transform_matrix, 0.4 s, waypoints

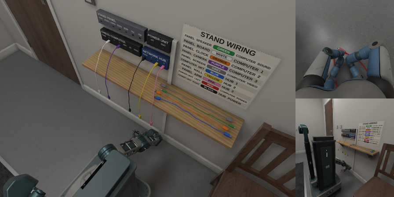R 169 -502 47, 67 27 -69, -19 -84 -51, 11, tips 0 -14 157, 21 0 124, 0 16 158, -16 0 158. Base. Camera -399 66 1693, 35 -50 -80, -82 -58 0
matrix: 0.720 -0.194 0.667 0.169 -0.475 -0.838 0.269 -0.502 0.507 -0.510 -0.695 0.047; gripper: 0.011; thumb: 0.000 -0.014 0.157; index: 0.021 0.000 0.124; middle: 0.000 0.016 0.158; ring: -0.016 0.000 0.158
base: 0.000 0.000 0.000

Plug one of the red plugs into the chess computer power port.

matrix: 0.720 -0.194 0.666 0.170 -0.474 -0.838 0.268 -0.501 0.507 -0.509 -0.696 0.047; gripper: 0.019; thumb: 0.000 -0.015 0.157; index: 0.021 0.000 0.125; middle: 0.000 0.024 0.157; ring: -0.025 0.000 0.157
